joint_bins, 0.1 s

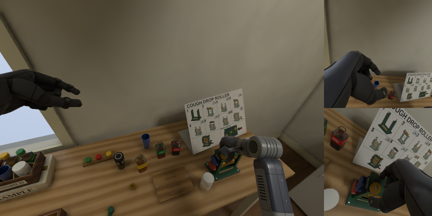R joints 43 23 -36 101 22 -83 -10, 512 -259 175, 0 0 -100, 99 16 0, 21, tips 15 22 124, 15 72 126, 7 43 74, -10 40 66, -22 39 59. L joints 70 83 -20 128 90 -98 100, 378 204 572, 41 -71 -57, -87 -50 0, 19, tips 15 -23 124, 15 -70 126, 6 -44 74, -10 -40 66, -21 -39 59. Torso joints 721. Base. Camera 119 4 754, 78 3 -63, 4 -100 0

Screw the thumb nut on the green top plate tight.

128 128 128 128 128 128 128 43 128 131 128 128 123 128 128 128 128 128 128 128 128 128 128 128 128 128 128 128 128 128 49 128 128 128 128 128 128 128 128 128 128 128 128 128 128 128 128 128 128 128
